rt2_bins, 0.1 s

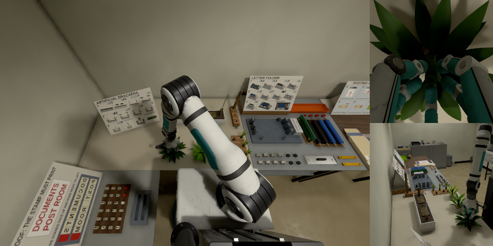R 414 278 89, 0 0 -100, 92 -40 0, 28, tips 0 -22 147, 21 -7 147, 13 18 147, -13 18 147, -21 -7 146. Base. Head 0 57. Camera 12 189 1048, 54 0 -84, 0 -100 0

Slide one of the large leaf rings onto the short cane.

0 128 128 127 128 128 128 210 128 128 128 128 128 128 128 128 128 128 128 128 128 128 128 128 128 128 128 128
